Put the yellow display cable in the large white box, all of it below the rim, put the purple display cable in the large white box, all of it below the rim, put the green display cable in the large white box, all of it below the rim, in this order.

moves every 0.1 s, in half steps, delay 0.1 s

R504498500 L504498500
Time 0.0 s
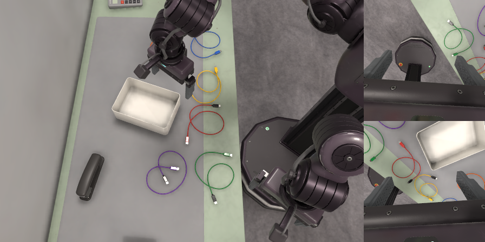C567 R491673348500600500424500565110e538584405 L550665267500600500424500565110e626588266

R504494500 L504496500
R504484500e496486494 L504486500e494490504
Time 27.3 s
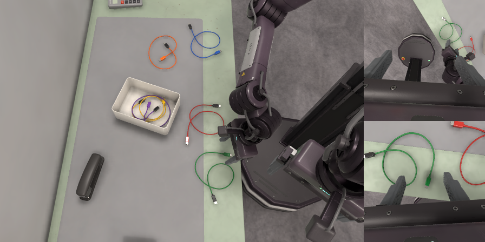C567 R532719314468595495483500598066e560655399 L549626267500600500424500565110e625550266

hold
R502502500
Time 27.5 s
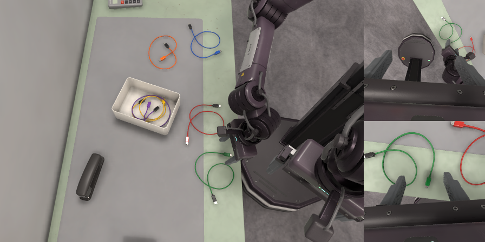C567 R532719314468595495482500598066e560655399 L549626268500600500424500565110e626550266

R496516500
R490534499498502500500
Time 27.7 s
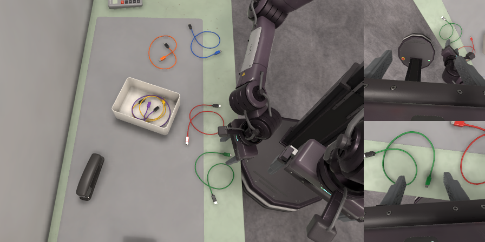C567 R533719314468595495482500598066e560655399 L550626267500600500424500565110e626550266

R486546497
R484548497
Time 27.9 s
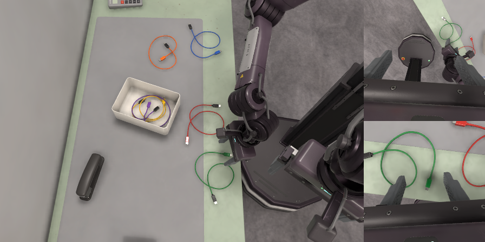C567 R531723313468595495483500599066e556653399 L550626267500600500424500565110e625550266

R486544499
R490536499
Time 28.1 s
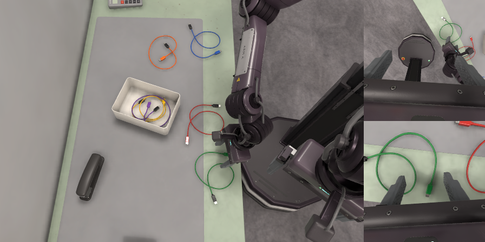C567 R529730313468595495484500599066e551650398 L549626267500600500424500565110e625550266

R494526500500502502500
R496516500
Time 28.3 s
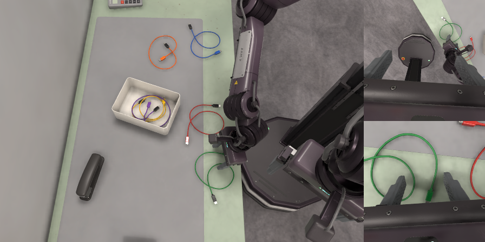C567 R528733313468595494483500599066e550650398 L549626267500600500424500565110e626550266

R500508500
hold
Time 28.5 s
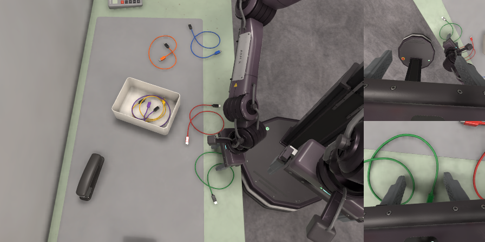C567 R527735313467594495484500599066e550650397 L550626267500600500424500565110e626550266

hold
R502502500498500500460
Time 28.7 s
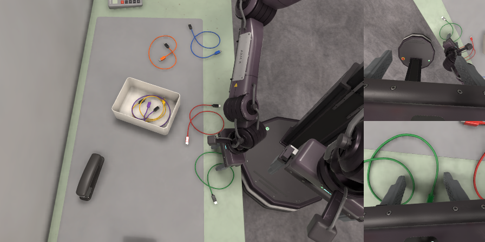C567 R527735313467594495484500599066e550650397 L550626268500600500424500565110e625550266

R502502500498500500460
R502502500500500500460
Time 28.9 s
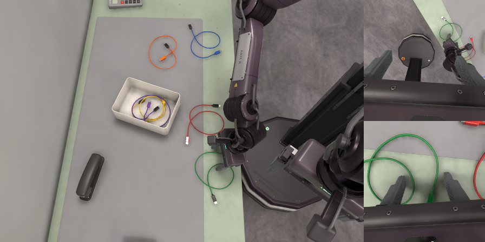C567 R527735313467594495484500599066e550650397 L550626267500600500424500565110e625550266

hold
R502502500498498500460
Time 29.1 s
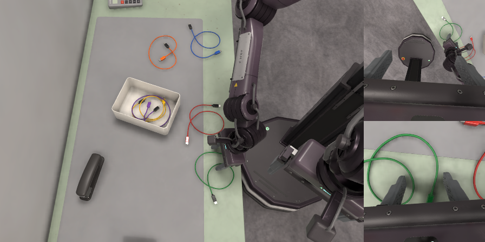C567 R527735313467594495484500599058e550650397 L550626267500600500424500565110e625550266

R502502500498498500460
R500502500498500500490
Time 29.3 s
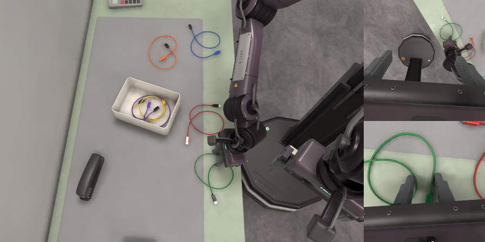C567 R527735313468594495484500599029e550650397 L550626267500600500424500565110e625550266

R500502498500500500490
R502502496498500500485
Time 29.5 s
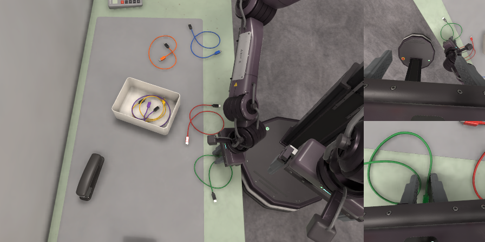C567 R527735313468594495484500599015e550650397 L550626268500600500424500565110e625550266

R502502498
hold
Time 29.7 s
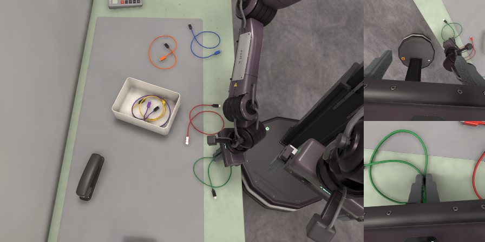C567 R527735313468595495484500599003e550650397 L550626268500600500424500565110e625550266

hold
hold
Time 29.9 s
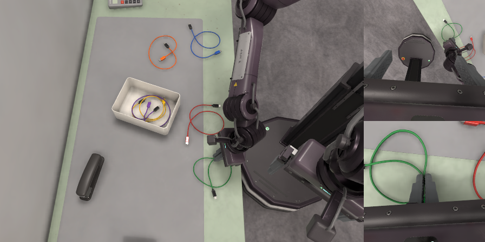C567 R527735313468595494484501599003e550650397 L550626267500600500424500565110e625550266

hold
R504482496e498500496
R505458492e504502498
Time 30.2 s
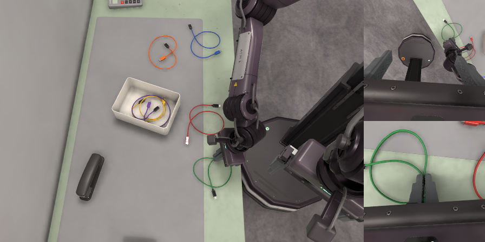C567 R527735313468595494484501599003e550650397 L550626267500600500424500565110e625550266

R505430492498500504500e514506505
R511410493494502506500e525512510
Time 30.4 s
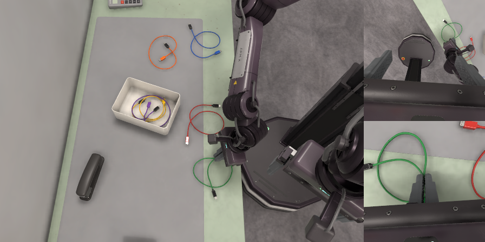C567 R527729312468594493484501599003e550650397 L549626267500600500424500565110e625550266

R513394489487508509500e539522509
R511386487481516509500e558532501
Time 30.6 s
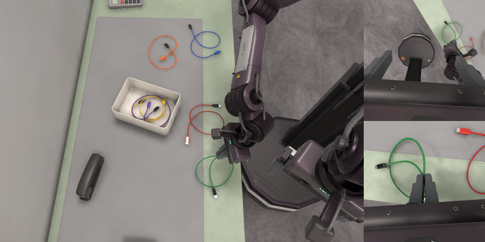C567 R528718311465593490485505599003e553651399 L549626267500600500424500565110e626550266

R507384491479522508500
R498386496477526508500
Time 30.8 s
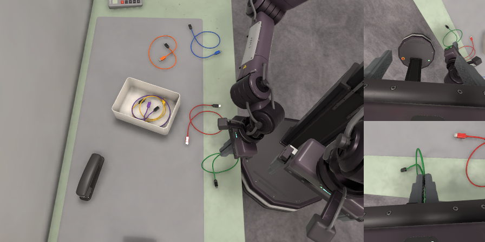C567 R529702309461591484494514599003e564656400 L550626268500600500424500565110e626550266

R479396512475528508500
R457408533475528506500
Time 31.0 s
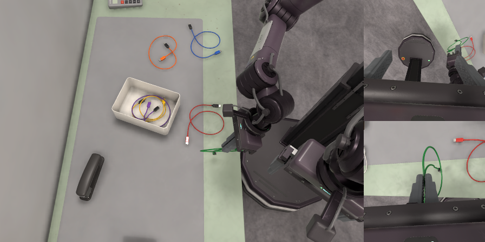C567 R528694309458589481501521598003e569659399 L550626267500600500424500565110e626550266

R436428551476528502500
R423450562478530498500
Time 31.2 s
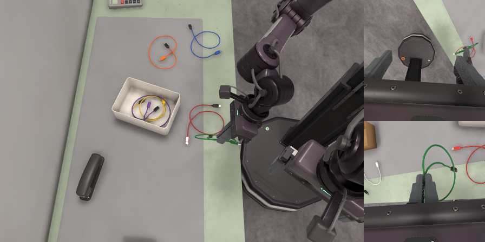C567 R522684314454586477511531595003e578661398 L550626267500600500424500565110e625550266

R416470570480532496500
R416480572482532495500e539514393
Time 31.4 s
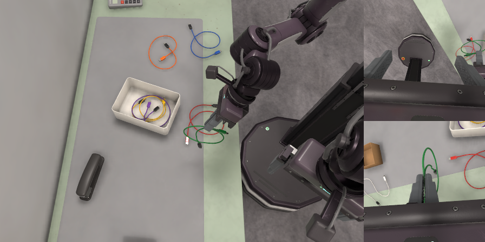C567 R510680323453585475525540588003e592664389 L550626268500600500424500565110e625550266

R414488571485532493500
R414496569485530491500
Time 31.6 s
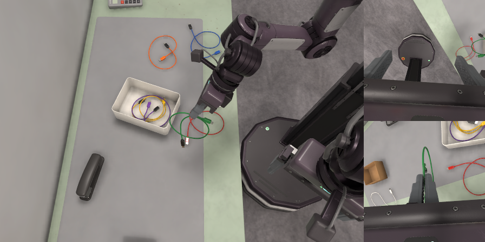C567 R503679329453584475533543584003e594665381 L550626268500600500424500565110e625550266

R414496573485530493500
R414496573485528493500
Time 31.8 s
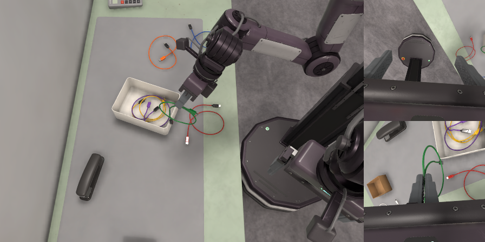C567 R494679337453585475544547577003e593665367 L550626267500600500424500565110e625550266

R418494574486526495500
R424494566488524495500
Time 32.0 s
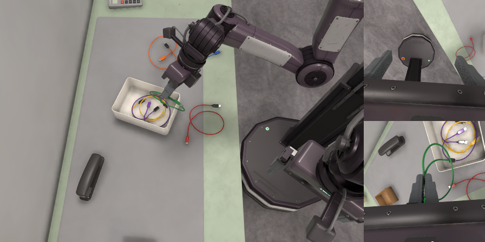C567 R484679344453585475553549569003e587663357 L550626267500600500424500565110e625550266

R433492559492518497500e425490510
R444492548494514498500e432492519
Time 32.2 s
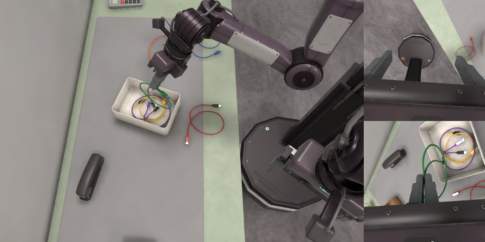C567 R474679353453585476560551561003e576661354 L549626268500600500424500565110e626550266

R457492537496510498500e452494522
R472494524496506500500e468496520
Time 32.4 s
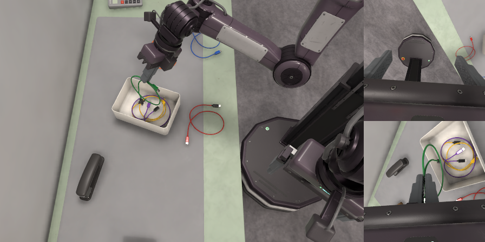C567 R469679357453585476564551558003e570660356 L549626267500600500424500565110e626550266

R487494513e485498517
Re495502512
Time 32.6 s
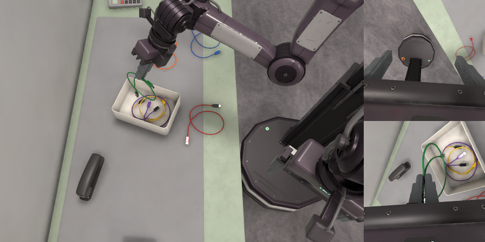C567 R467679359453585476564552557003e569659356 L549626267500600500424500565110e626550266

hold
hold
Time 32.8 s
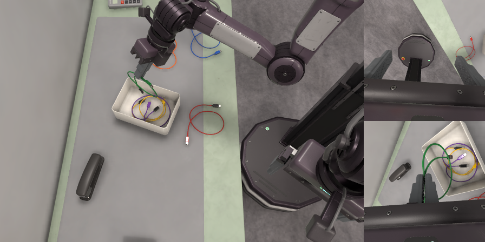C567 R467679359452585476564552557003e568659357 L550626267500600500424500565110e626550266

hold
hold
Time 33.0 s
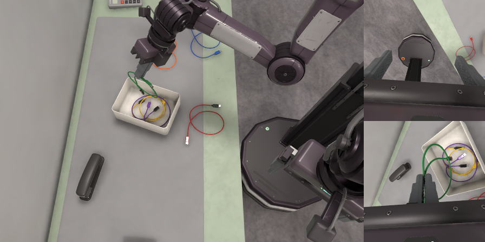C567 R467679359452585476564552557003e568659357 L550626267500600500424500565110e626550266

hold
hold
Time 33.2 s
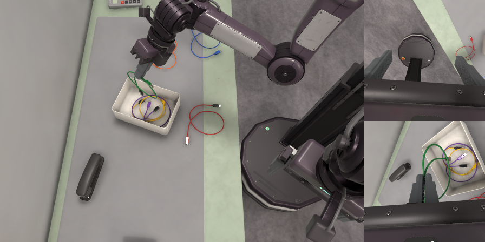C567 R467679359452585476564552557003e568659357 L550626267500600500424500565110e626550266

hold
hold
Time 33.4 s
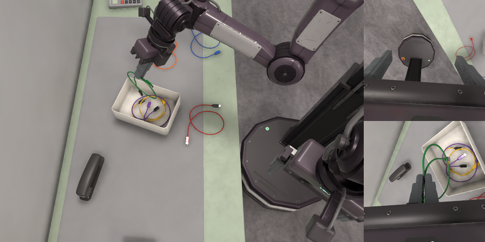C567 R467679359452585476564552557003e568659357 L550626267500600500424500565110e626550266

hold
hold
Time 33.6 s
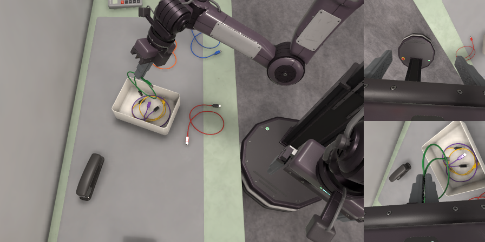C567 R467679359452585476564552557003e568659357 L550626267500600500424500565110e626550266

hold
R504500500500500498500
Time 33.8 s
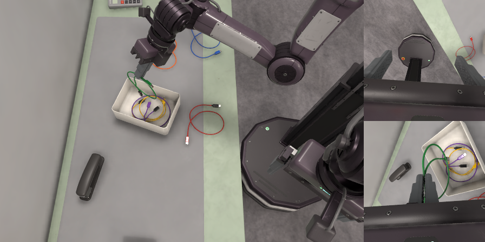C567 R467679359452585476564552557003e568659357 L550626267500600500424500565110e626550266

R504520500502500494500
R504542500505500488500
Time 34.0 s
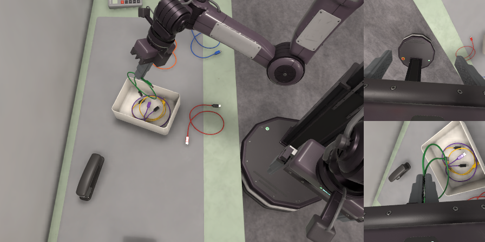C567 R467680359453585476564551557003e568659356 L550626267500600500424500565110e626550266

R504564502510500481500
R502574500514500475500
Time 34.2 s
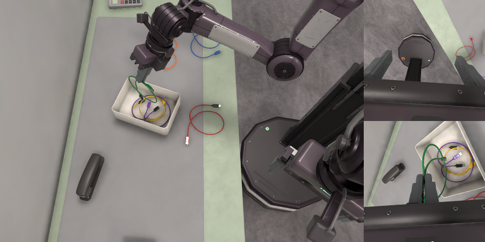C567 R467688359461590480568543559003e568661364 L550626267500600500424500565110e626550266

R498578496514500471500
R499576492515500469500
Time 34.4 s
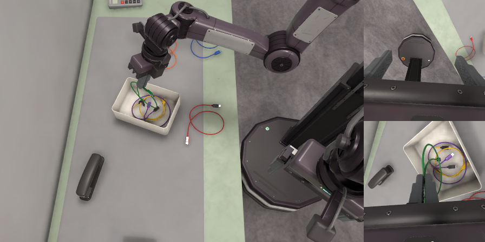C567 R467695358468593484572535561003e567661367 L550626268500600500424500565110e626550266

R506574494517500469500
R516574499516500471500
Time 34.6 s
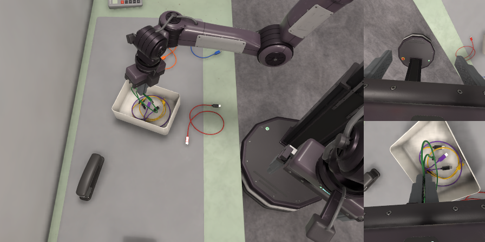C567 R466704357480597489575522562003e562660371 L549626267500600500424500565110e626550266

R530574506514500473500
R541572511512500477500e478490522
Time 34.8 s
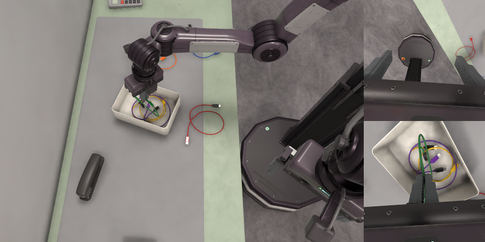C567 R468713358492600496577509563003e559658374 L549626267500600500424500565110e626550266

R541564513
R537556513500500496500
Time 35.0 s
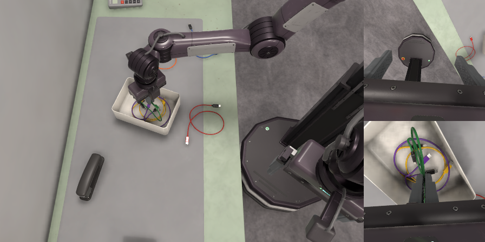C567 R472721359499600500577501563003e557657376 L550626267500600500424500565110e626550266

R529546508
R522532506500500500519
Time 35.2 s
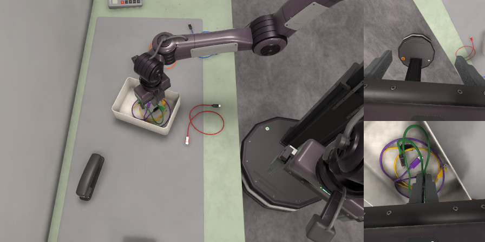C567 R476727361501600500577500563003e559658379 L550626268500600500424500565110e626550266

R512516503
R506504500
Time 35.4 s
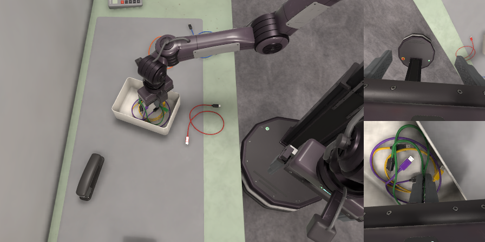C567 R478730361500600500577500563003e560659381 L550626267500600500424500565110e626550266

hold
hold
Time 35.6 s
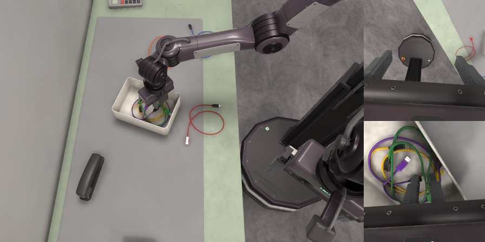C567 R478731361500600500577500563022e560659381 L550626267500600500424500565110e626550266

hold
hold
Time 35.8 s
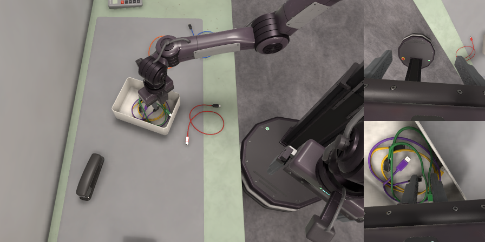C567 R478731361500600500577500563022e560659381 L550626267500600500424500565110e626550266

hold
R504472500
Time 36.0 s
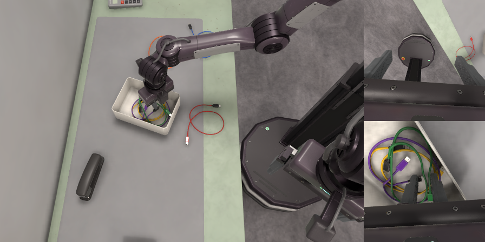C567 R478731361500600500577500563022e560659381 L550626267500600500424500565110e626550266

R502446500500500502500
R500422498500500504500
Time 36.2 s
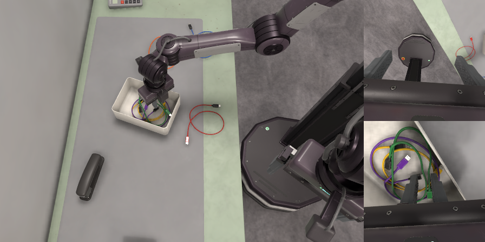C567 R478727361500600500577500563022e561659380 L549626267500600500424500565110e626550266

R502408494500500506540
R499398484499500510540
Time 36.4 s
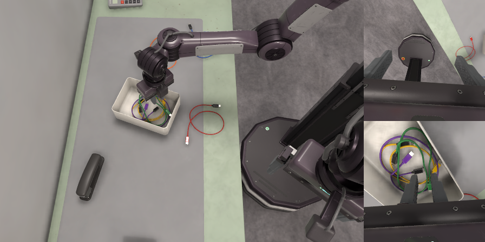C567 R477718361498600499577502563022e563660377 L550626267500600500424500565110e626550266

R495396467499500514540
R488404447499500518540
